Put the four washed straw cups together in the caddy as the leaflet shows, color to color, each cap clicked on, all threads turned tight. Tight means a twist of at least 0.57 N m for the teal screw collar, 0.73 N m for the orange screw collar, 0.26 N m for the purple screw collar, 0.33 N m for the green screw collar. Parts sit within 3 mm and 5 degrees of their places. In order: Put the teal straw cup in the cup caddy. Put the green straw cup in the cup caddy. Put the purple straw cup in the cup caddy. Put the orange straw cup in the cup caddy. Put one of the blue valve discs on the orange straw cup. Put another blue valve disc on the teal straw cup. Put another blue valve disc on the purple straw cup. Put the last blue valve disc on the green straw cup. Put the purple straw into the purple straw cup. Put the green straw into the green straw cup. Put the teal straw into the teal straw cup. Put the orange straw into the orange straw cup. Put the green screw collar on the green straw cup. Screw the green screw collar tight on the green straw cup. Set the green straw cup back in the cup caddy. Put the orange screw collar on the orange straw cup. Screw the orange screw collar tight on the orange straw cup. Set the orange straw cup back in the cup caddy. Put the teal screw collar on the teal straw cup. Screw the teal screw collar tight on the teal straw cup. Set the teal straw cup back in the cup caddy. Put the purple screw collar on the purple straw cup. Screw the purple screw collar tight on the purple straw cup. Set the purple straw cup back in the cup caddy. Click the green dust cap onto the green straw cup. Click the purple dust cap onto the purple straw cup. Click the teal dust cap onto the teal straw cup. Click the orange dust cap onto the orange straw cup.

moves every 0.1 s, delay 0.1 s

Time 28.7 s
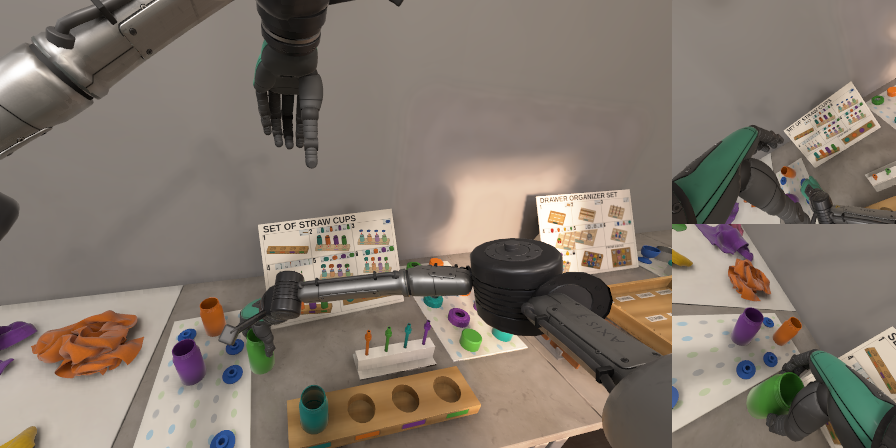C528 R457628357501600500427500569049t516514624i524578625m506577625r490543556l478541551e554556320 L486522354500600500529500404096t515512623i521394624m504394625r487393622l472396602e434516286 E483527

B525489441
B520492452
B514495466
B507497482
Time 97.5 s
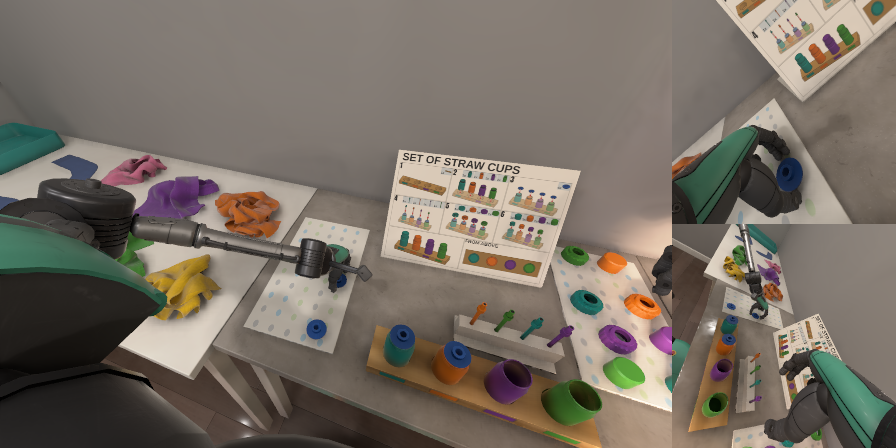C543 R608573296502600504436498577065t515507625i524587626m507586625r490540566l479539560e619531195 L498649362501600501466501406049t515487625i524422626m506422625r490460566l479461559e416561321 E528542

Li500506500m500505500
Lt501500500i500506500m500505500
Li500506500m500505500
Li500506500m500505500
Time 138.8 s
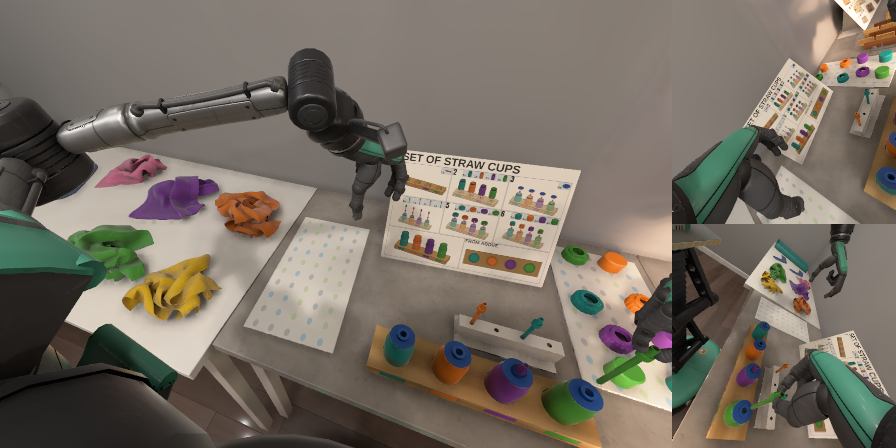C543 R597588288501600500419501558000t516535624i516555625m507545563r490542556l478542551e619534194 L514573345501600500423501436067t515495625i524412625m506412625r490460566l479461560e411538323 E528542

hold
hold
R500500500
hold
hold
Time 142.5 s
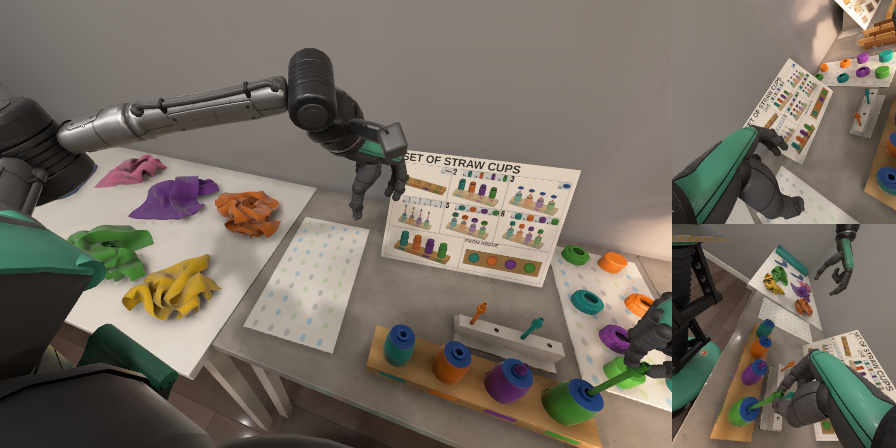C543 R598596288498600501418497558000t515535624i516555625m507545563r490542556l478542551e619536194 L514573345501600500423501436067t515495625i524412625m506412625r490460566l479461560e411538323 E528542

hold
hold
hold
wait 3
R500506500
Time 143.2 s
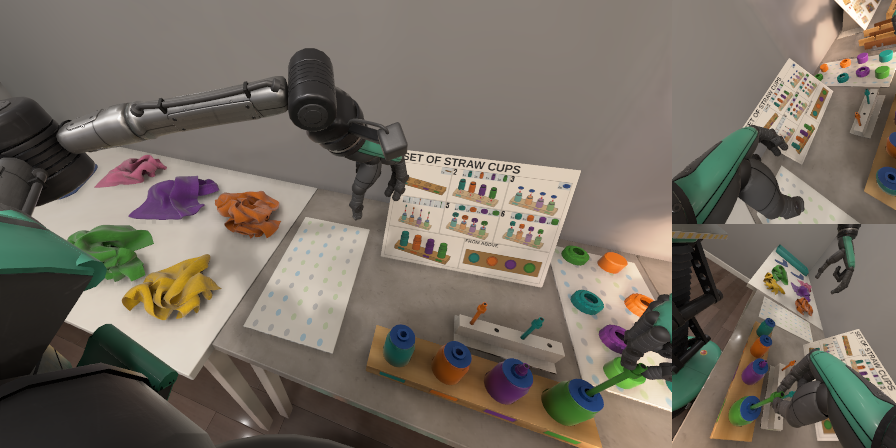C543 R598597288498600501418497558000t515535624i516555625m507545563r490542556l478542551e619536194 L514573345501600500423501436067t515495625i524412625m506412625r490460566l479461560e411538323 E528542

R500513500t500508497r500501500
R500521500e502499504
R500526500
R500528500
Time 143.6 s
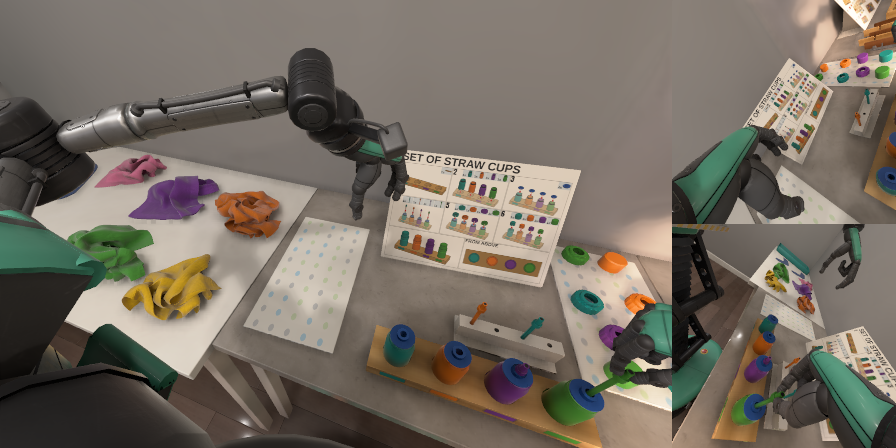C543 R598604288498600501418497557000t515535624i516555625m507545563r490543556l478542551e620536195 L514573345501600500423501436067t515495625i524412625m506412625r490460566l479461560e411538323 E528542

R500528499
R500525499
R500521499
R499515500
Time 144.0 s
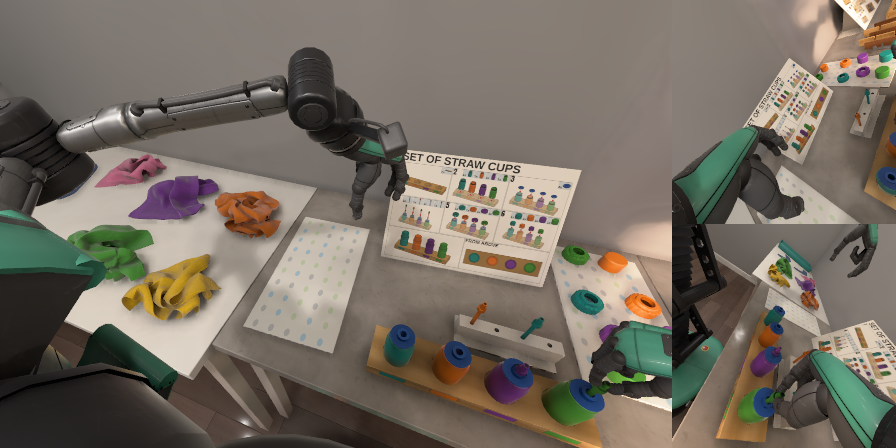C543 R598617288498600501418497558000t515535624i516555625m507545563r490543556l478542551e620538199 L514573345501600500423501436067t515495625i524412625m506412625r490460566l479461560e411538323 E528542

R500510500
R500505500
hold
hold
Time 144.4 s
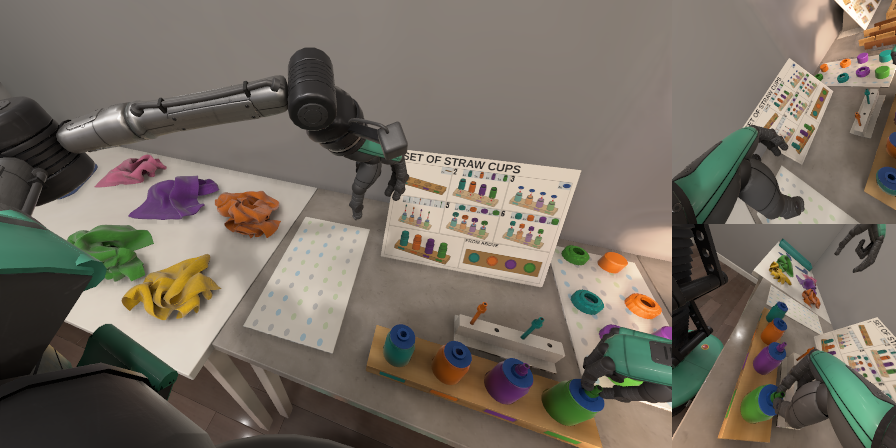C543 R598619288498600501418497558000t515535624i516555625m507545563r490543556l478542551e620539200 L514573345501600500423501436067t515495625i524412625m506412625r490460566l479461560e411538323 E528542

hold
Rt501504499i501496499
Rt501500500i500499500
Rt500499500i500501500
Rt500498500i500502500
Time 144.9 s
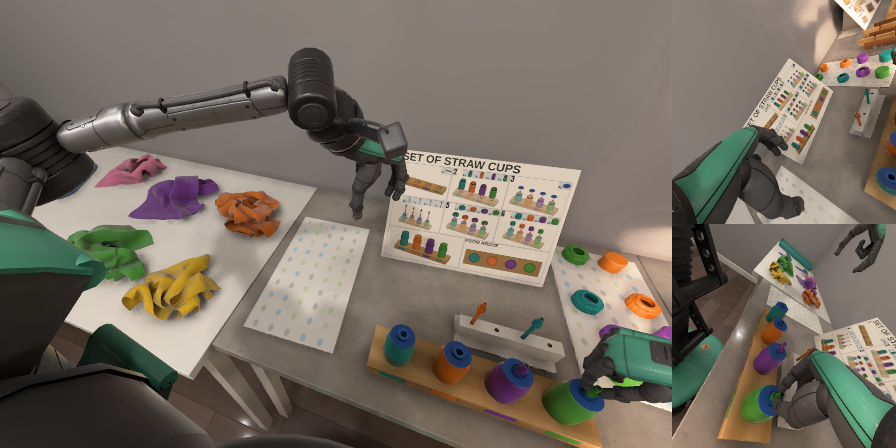C543 R598619288498600501418497558002t515534624i516556626m507545563r490543556l478542551e620539200 L514573345501600500423501436067t515495625i524412625m506412625r490460566l479461560e411538323 E528542

Rt500498500i500503500
Rt500497500i500503500
Rt500493500i499510500m500500502r500498503l501498502
Rm500499507r500497504l500499503
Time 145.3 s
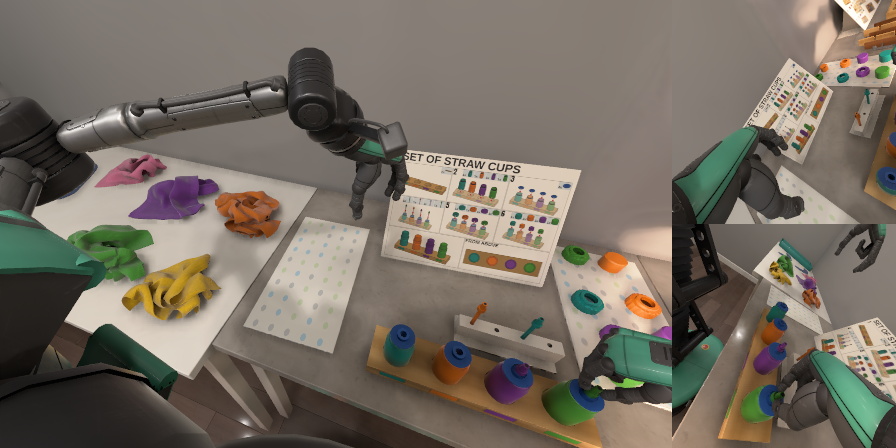C543 R598619288498600501418497558007t515530624i516561625m507545564r490542557l478542551e620539200 L514573345501600500423501436067t515495625i524412625m506412625r490460566l479461560e411538323 E528542

Rt500497500i499506500m500500505r500498506l501498506
Rm500500503l500499504
Rm500499504r500500503
Rr500500502l500500502
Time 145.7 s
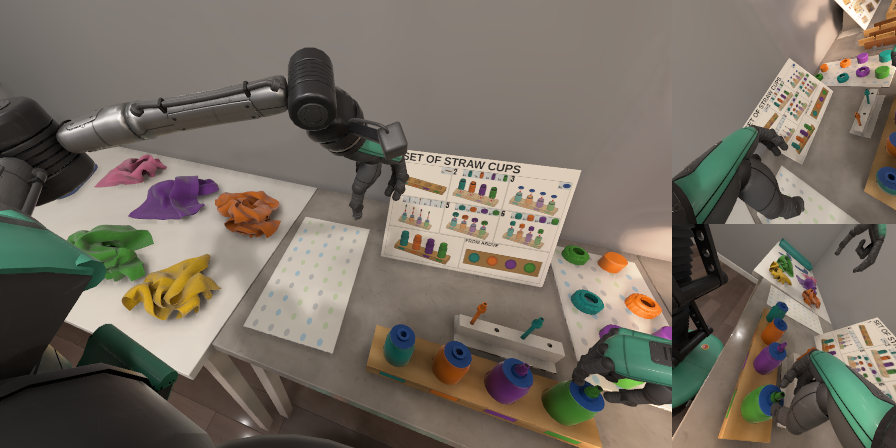C543 R598619288498600501418497558013t515527624i515567626m507544569r490540563l478540556e620539200 L514573345501600500423501436067t515495625i524412625m506412625r490460566l479461560e411538323 E528542

Rm499499504r500500502
Rr500500502l500500502
Rm500501502r500500502
R500496500
R500488500m500501501
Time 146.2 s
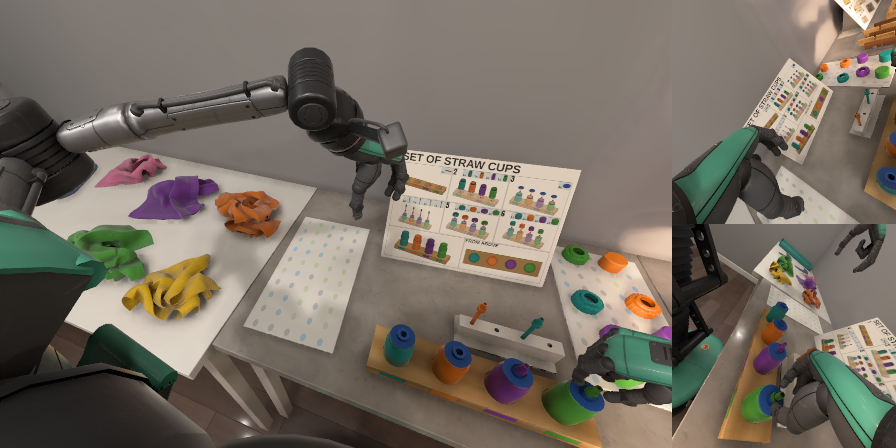C543 R598619288498600501418497558013t515527624i515567626m506543574r490540565l478540559e620539200 L514573345501600500423501436067t515495625i524412625m506412625r490460566l479461560e411538323 E528542

R500481506500501500500t500496500i500504500l501499501
R498476515500504499500
R496481529500507499500i500503500
R495492545499511499500e503493536
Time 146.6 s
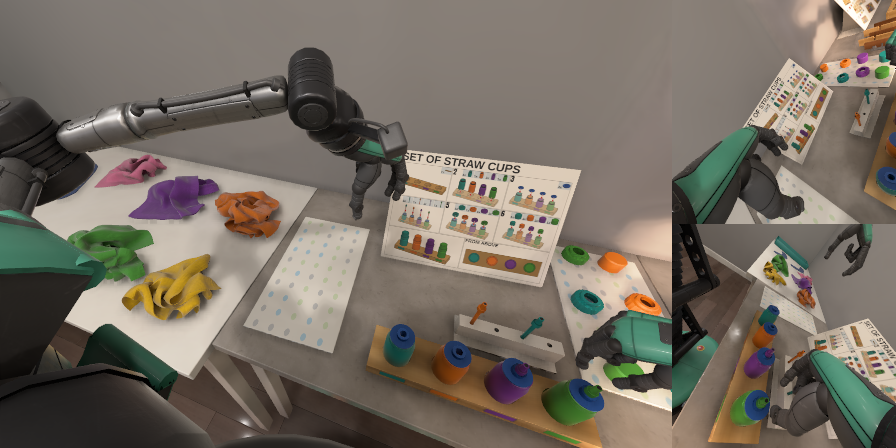C543 R597610295499600501422498562019t515524624i515570626m506544574r490540566l479539560e621537203 L514573345501600500423501436067t515495625i524412625m506412625r490460566l479461560e411538323 E528542

R495502551499512499500
R496506548500511499500
R496506539500510499500
R497505526500507499500
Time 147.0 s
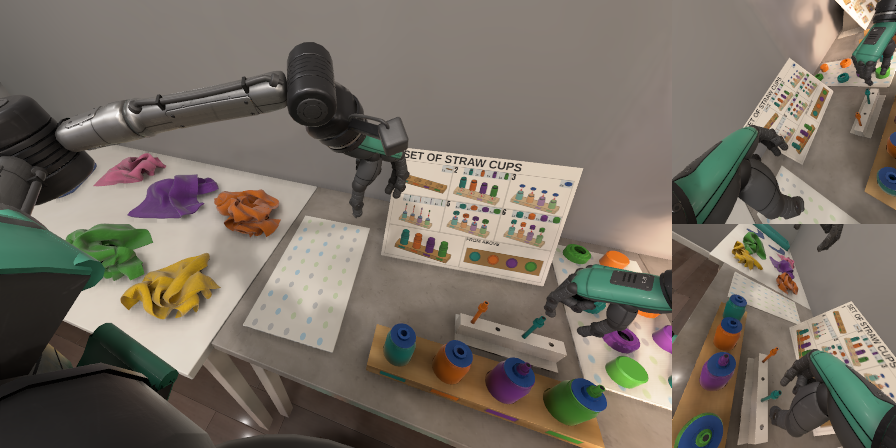C543 R595611314500600500433500574019t515523624i515570626m506544574r490540566l479539560e620535220 L514572345501600500423501436067t515495625i524412625m506412625r490460566l479461560e411537323 E528542

R498504514501504500500
R499502505501502500500
hold
hold
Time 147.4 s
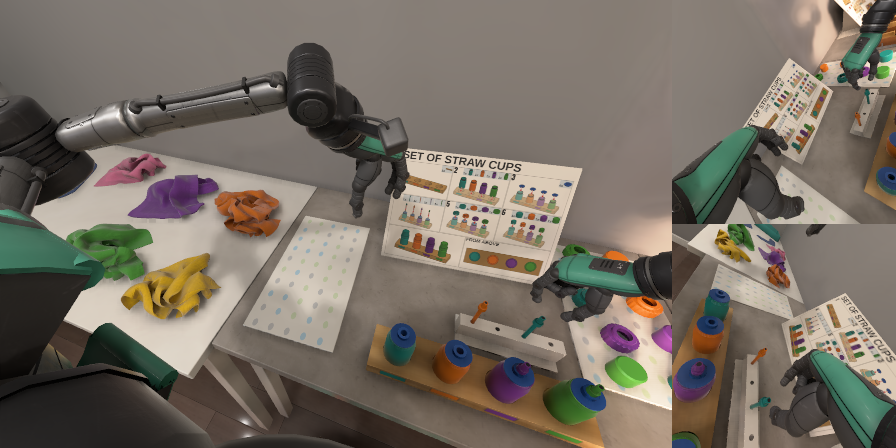C543 R595612318500600500436500577019t515523624i515570626m506544574r490540566l479539560e620535224 L514572345501600500423501436067t515495625i524412625m506412625r490460566l479461560e411537323 E528542

hold
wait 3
R500505500t500504501i499496500
R501512500t500504500i500495499m500500499l500500499
R500517500t500501500i500498500m500499500l500501500
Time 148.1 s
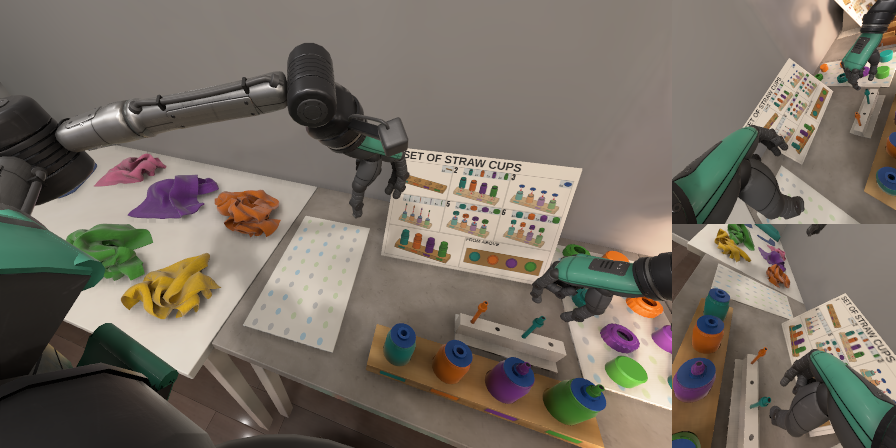C543 R595613318500600500436500577018t515524624i515570626m506544574r490540566l479539560e620536224 L514572345501600500423501436067t515495625i524412625m506412625r490460566l479461560e411537323 E528542

R500519500t500502500i500497500m500500501l500501500
R500517500t501506499i501494499m500500499r500500499l500500499
R500512500t500501500i500498500m500501500r499500500l500499500e498502506
R500506500i500501500e499499502
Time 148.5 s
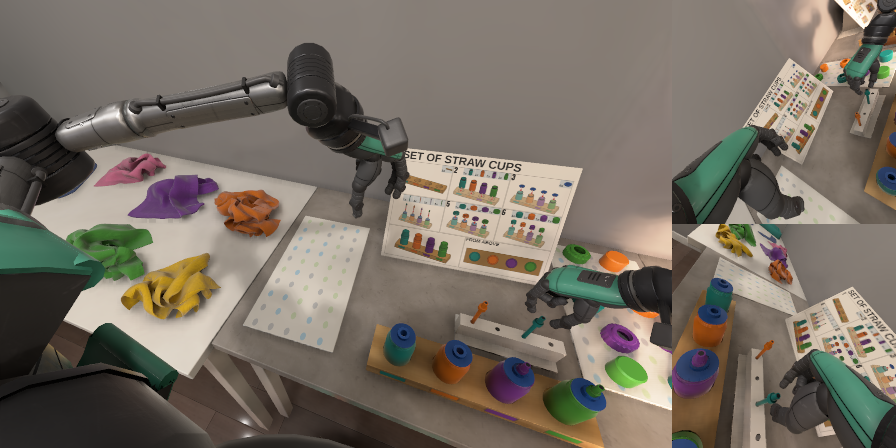C543 R595621318500600500436500577011t515528624i515565625m506543574r490540566l479540559e619539225 L514572345501600500423501436067t515495625i524412625m506412625r490460566l479461560e411537323 E528542

Rm500500501r500500501l500500501
hold
hold
hold
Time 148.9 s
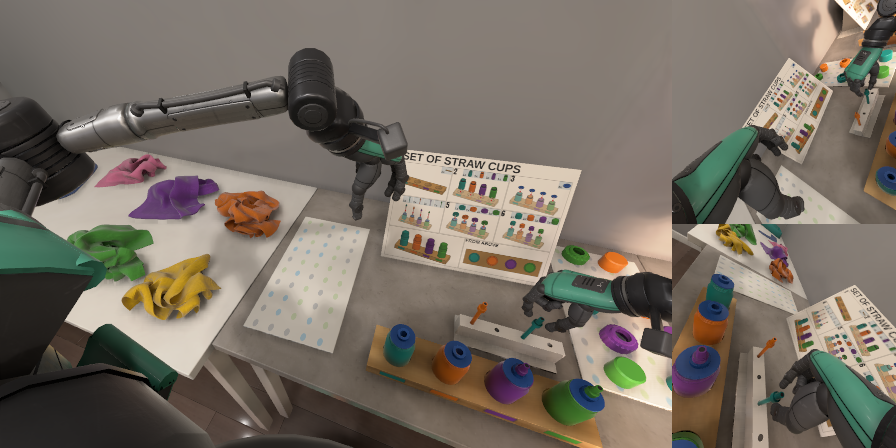C543 R595623319500600500436500577012t515527624i516566625m506544574r490540566l478539560e619540226 L514573345501600500423501436067t515495625i524412625m506412625r490460566l479461560e411538323 E528542

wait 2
R500500499
Rt500503500i500498500
Rt500505500i500496500
Rt500505500i500496500
Rt500505500i500496500
Rt500504500i500495500
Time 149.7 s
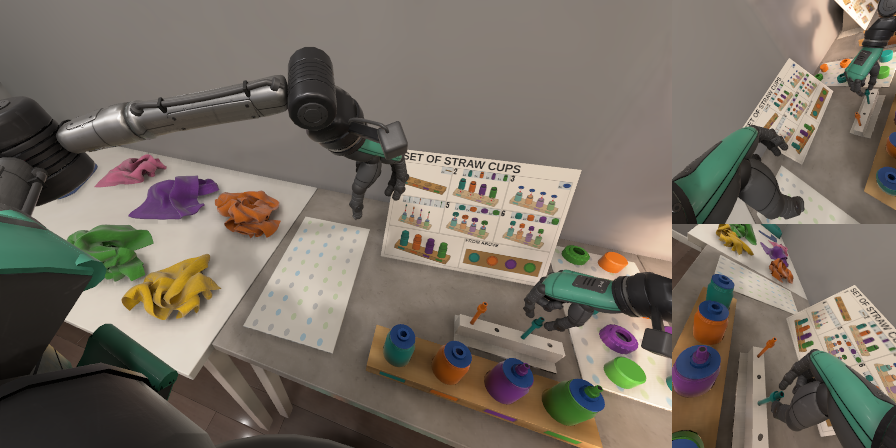C543 R595623318500600500436500577007t515531624i516562625m506544574r490540566l478539560e619540226 L514573345501600500423501436067t515495625i524412625m506412625r490460566l479461560e411538323 E528542

Rt500504500
Rt500504500i501495500
Rt500501500i500498500
Rt500504498i501495498m500500499r500500499l500500499
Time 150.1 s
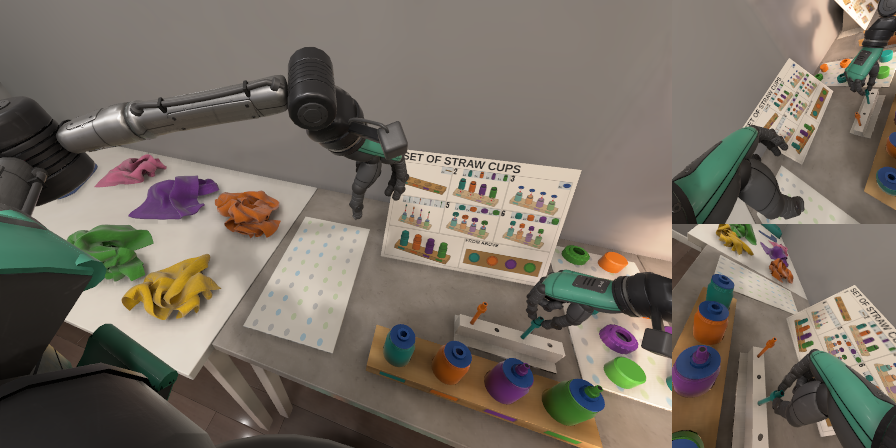C543 R595623318500600500436500577001t515535625i516558626m506544574r490540566l478539560e619540226 L514573345501600500423501436067t515495625i524412625m506412625r490460566l479461560e411538323 E528542

Rt501507497i501493497m500500497r500500497l501500497
hold
Rt501508498i501493498m500500497r500500497
Rm500500497r500500497l501500497
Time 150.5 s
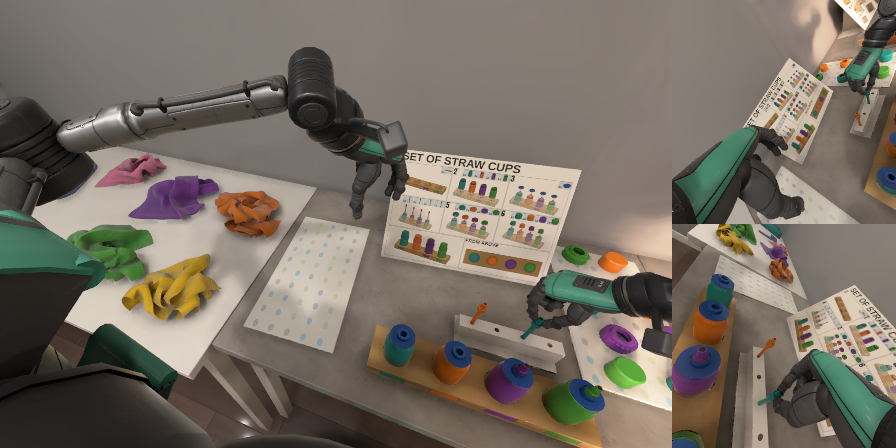C543 R595623318500600500436500577000t515536624i516556625m506544572r490540564l479539557e619540226 L514573345501600500423501436067t515495625i524412625m506412625r490460566l479461560e411538323 E528542

Rm500500497r500500497
Rm500500497r500500497
R500499500m500500497r500500497l500500498
R500494500
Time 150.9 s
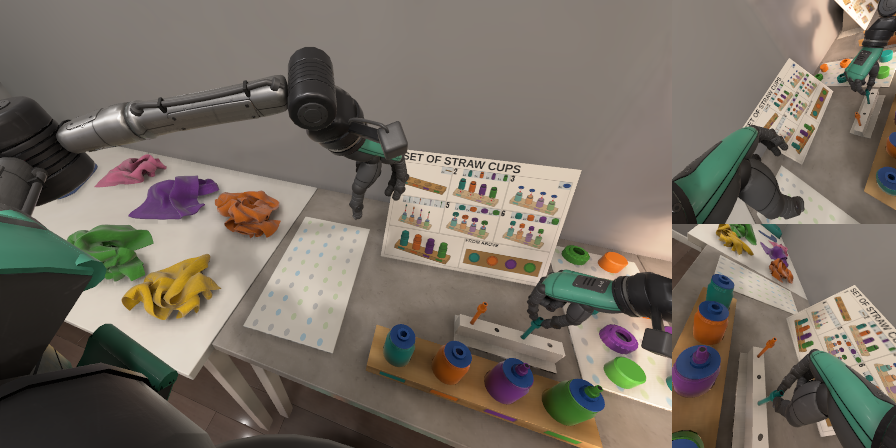C543 R595623318500600500436500577000t515536624i516556625m506544568r490540560l479539555e619540226 L514573345501600500423501436067t515495625i524412625m506412625r490460566l479461560e411538323 E528542

R500487499t501507498i501494498m500500497r500501498l500501498
R500478500t500504499i500497499
R500471500t500503499m500500499r499502500l500501500
R499468500m500500501l500501501
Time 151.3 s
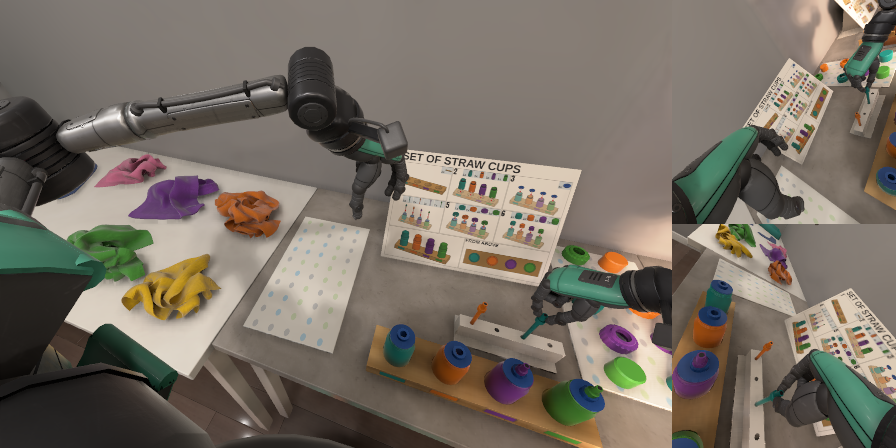C543 R595618318500600500436500577000t515536624i516556625m507544565r490540558l479540553e619538224 L514573345501600500423501436067t515495625i524412625m506412625r490460566l479461560e411538323 E528542

R500469500m500500502r500501502l500500502e501486495
R500476500
R500483500
R500492500
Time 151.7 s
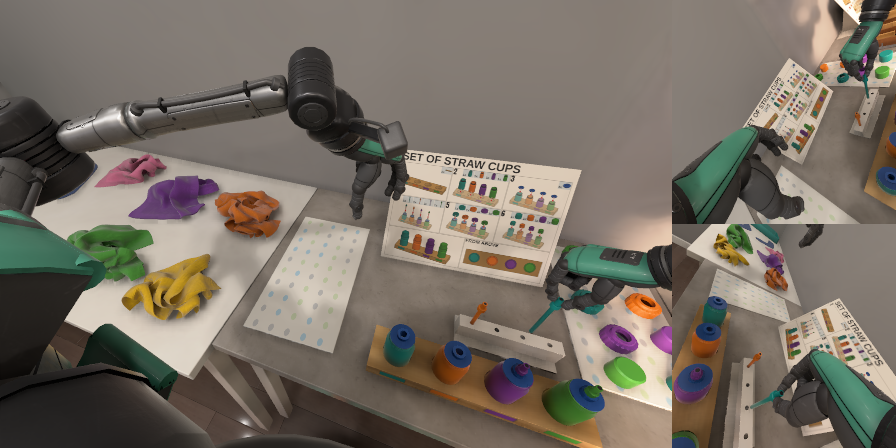C543 R595605318500600501436500577000t515536624i516557625m507544567r490542560l479540554e620533222 L514573345501600500423501436067t515495625i524412625m506412625r490460566l479461560e411538323 E528542

R500497500
hold
hold
B500499501
B499494508
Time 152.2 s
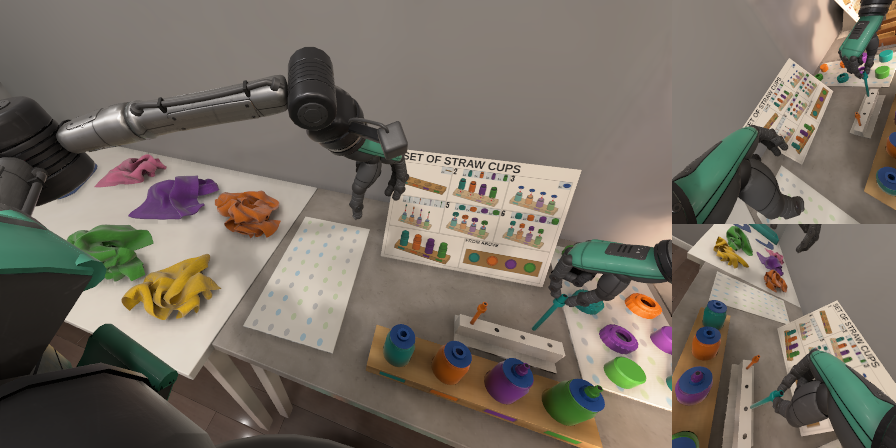C543 R595603318500600500436500577000t515536624i516557625m507544567r490542560l479540554e620532221 L514573345501600500423501436067t515495625i524412625m506412625r490460566l479461560e411538323 E528542

B498485522
B497475538
B496466551
B495459560
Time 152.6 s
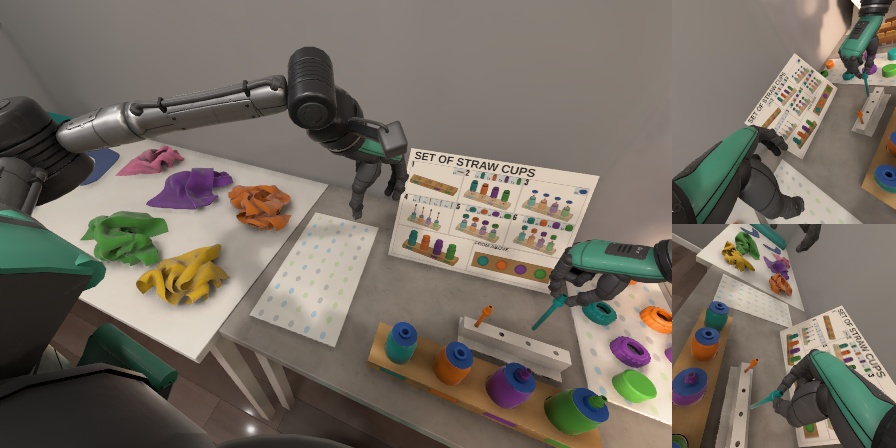C543 R595603318500600500436500577000t515536624i516557625m507544567r490542560l479540554e621532221 L515573345501600500423501436067t515495625i524412625m506412625r490460566l479461560e412538322 E528543

B495455566
B496455568
B496457565
B496462558
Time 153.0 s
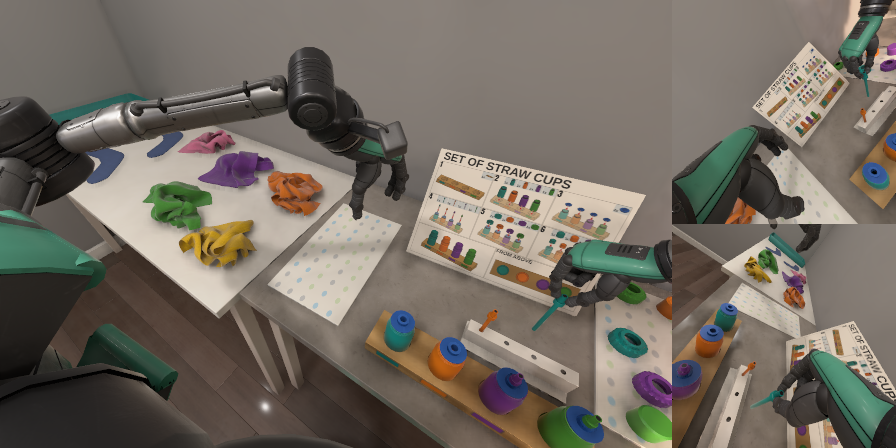C543 R595603318500600500436500577000t515536624i516557625m507544567r490542560l479540554e617532221 L514572345501600501423501436067t515495625i524412625m506412625r490460566l479461560e411538328 E528542

B497469548
B498478534
B498488518
hold
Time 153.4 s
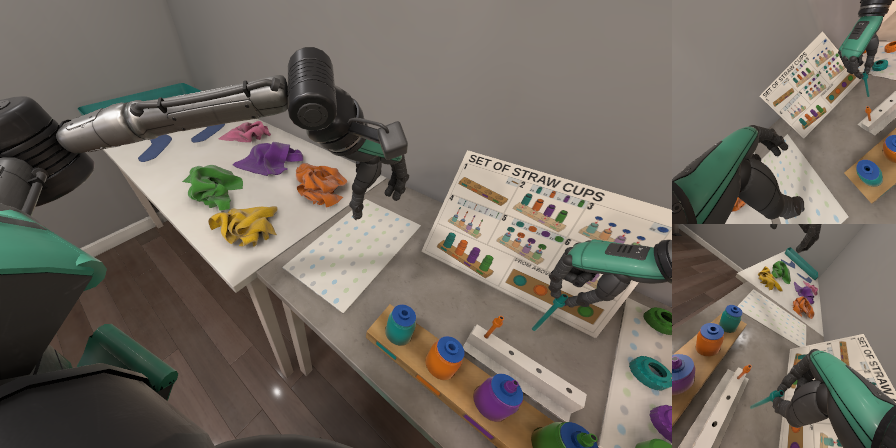C543 R595603318500600500436500577000t515536624i516557625m507544567r490542560l479540554e618532222 L514572345501600500423501436067t515495625i524412625m506412625r490460566l479461560e410538325 E528542

B500499501
B500499502
B499497504
B499496505
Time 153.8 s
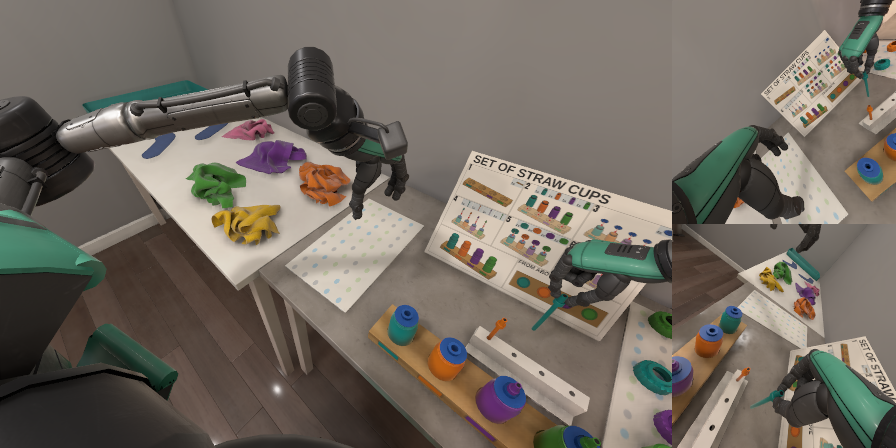C543 R595603318500600500436500577000t515536624i516557625m507544567r490542560l479540554e621532221 L514573345501600500423501436067t515495625i524412625m506412625r490460566l479461560e411538322 E528542

B499495507
B499494508
B499494509
B499494510
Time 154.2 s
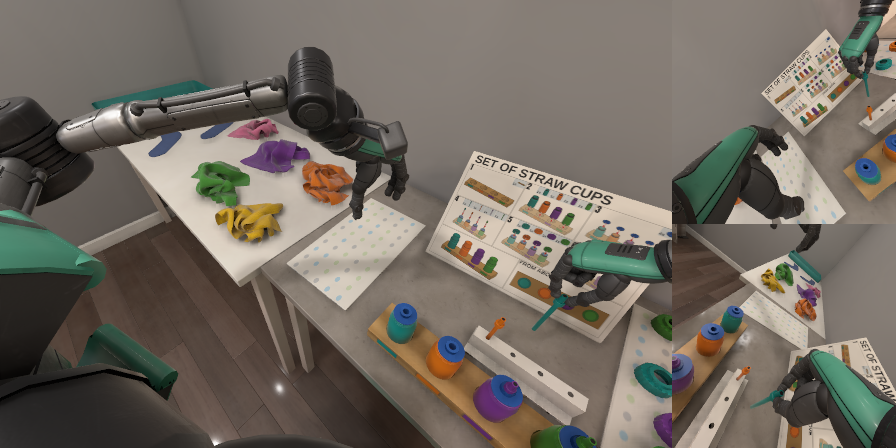C543 R595603318500600500436500577000t515536624i516557625m507544567r490542560l479540554e619532221 L514573345501600500423501436067t515495625i524412625m506412625r490460566l479461560e411538324 E528542

B499493511
B499492512
Rt501504499m500500501 B499491513
B499490514
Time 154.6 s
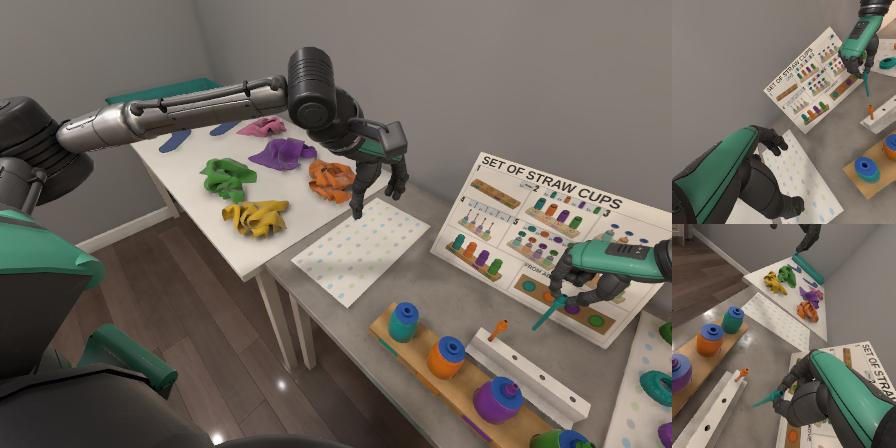C543 R595603318500600500436500577000t515536624i516557625m507544567r490542560l479540554e620532221 L514573345501600500423501436067t515495625i524412625m506412625r490460566l479461560e411538323 E528542

B499490515
B498490515
B498490515
B498490516
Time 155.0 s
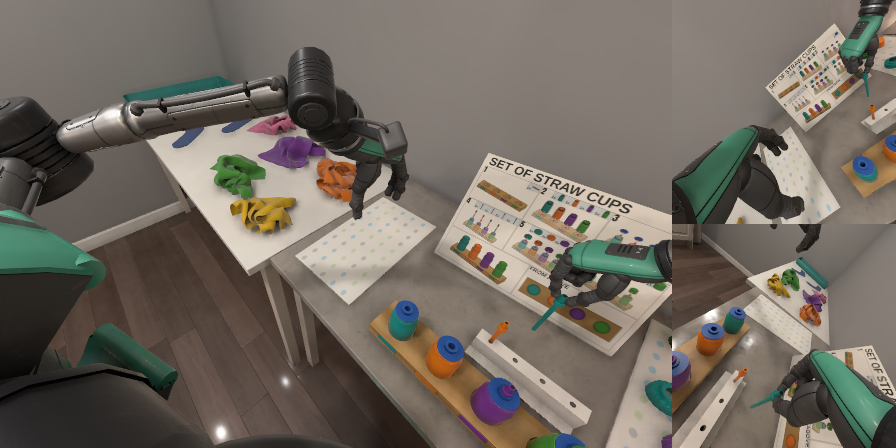C543 R595603318500600500436500577000t516536624i516557625m507544568r490542560l479540554e620532221 L514573345501600500423501436067t515495625i524412625m506412625r490460566l479461560e411538323 E528542

B499490516
B499489516
B499489516
B498490516
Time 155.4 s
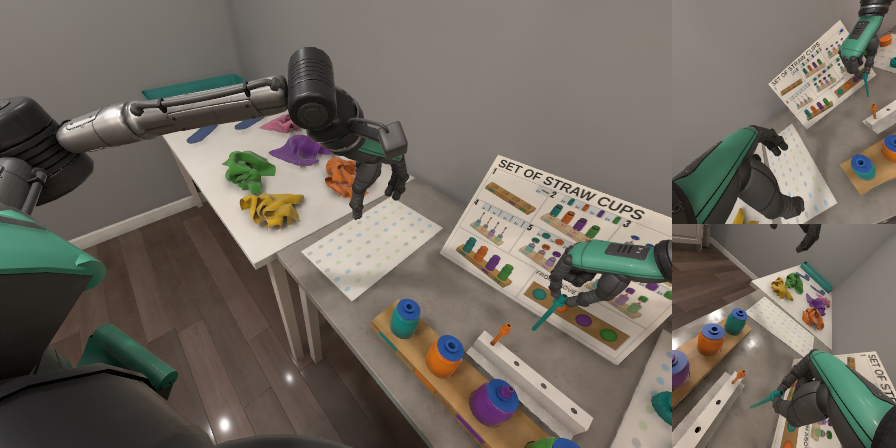C543 R595603318500600500436500577000t516536624i516557625m507544568r490542560l479540554e619532221 L514573345501600500423501436067t515495625i524412625m506412625r490460566l479461560e411538324 E528542

B498490515
B498490515
B499490514
B499491514
